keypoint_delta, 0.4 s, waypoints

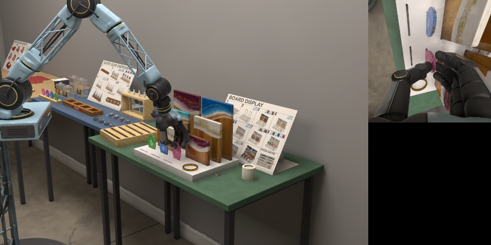R -43 707 1990, 24 95 20, 72 -31 62, 0, tips 0 -5 173, 30 21 178, 0 19 178, -30 21 178. Base. Camera 812, 0 29 96, 100 0 0

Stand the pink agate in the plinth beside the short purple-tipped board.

R496503497503498503497501497t500511494i500501500m500486495r500500500 B500500500
